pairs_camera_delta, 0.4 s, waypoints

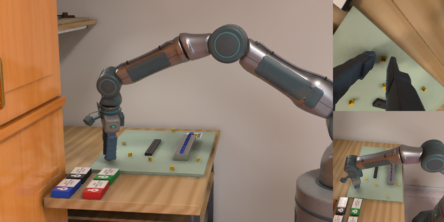R -187 131 1794, -7 89 46, -26 -46 85, 27. Base. Camera 536, -1 -98 -21

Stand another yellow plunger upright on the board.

position x=+0 y=+11 z=+3 rotation rx=-0.1 ry=+0.7 rz=-0.4 grip=-9 | base forward=+0 left=+0 turn_left=+0.0
